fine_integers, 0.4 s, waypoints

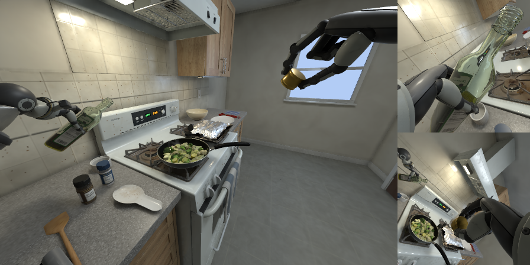R 532 9 447, 36 53 -77, 30 71 64, 24, tips 13 21 104, 20 58 105, 6 58 105, -9 36 47, -19 35 42. L 441 655 279, 43 10 -90, -61 -70 -37, 59, tips 14 -3 106, 17 -77 107, 4 -71 107, -11 -73 102, -24 -74 92. Head 28 22. Camera 222 44 442, 82 43 -37, 47 -88 0
53214,947,44740,6094,26718,9293,2438,1309,2095,10398,1950,5789,10525,599,5797,10511,-888,3571,4701,-1850,3530,4235,44137,65549,27909,-26188,10615,-5439,5898,1363,-257,10604,1683,-7710,10675,353,-7120,10692,-1050,-7326,10240,-2375,-7421,9204,4879,3832

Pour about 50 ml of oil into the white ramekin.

53234,891,44731,6098,26723,9294,932,1608,5395,8898,1763,4050,9919,502,4085,9796,-906,3587,4692,-1815,3532,4220,39597,75430,24979,-27683,7065,-3111,4414,1067,-3573,10308,1764,-6793,10791,358,-5591,10376,-1051,-6925,10244,-2275,-7121,9304,4884,3833
